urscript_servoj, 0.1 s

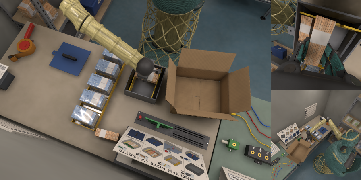R joints 98 25 66 108 106 76 -16, 602 10 151, -25 -7 -97, 97 3 -25, 44. Torso joints 795. Base. Camera 1053 153 1207, -31 -14 -94, -37 93 -2
servoj([1.7171, 0.4306, 1.1565, 1.8769, 1.8416, 1.3182, -0.2755])
rq_move(156)
set_torso([0.795])
set_base([0.000, 0.000, 0.0000])

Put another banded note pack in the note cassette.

servoj([1.6981, 0.4433, 1.1525, 1.8780, 1.8262, 1.2880, -0.2898])
rq_move(178)
